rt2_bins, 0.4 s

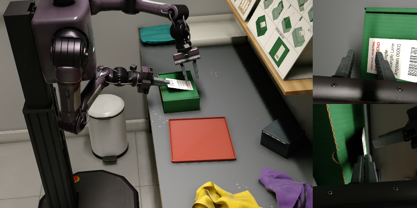R 423 81 894, 97 2 -26, 26 1 97, 0. L 535 88 910, 20 -34 -92, -98 -2 -21, 38. Base. Camera 275 -1461 1870, 5 82 -57, 100 -9 -4

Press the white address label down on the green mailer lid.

0 126 129 122 128 128 128 255 128 128 108 128 128 128 168 128 128 128
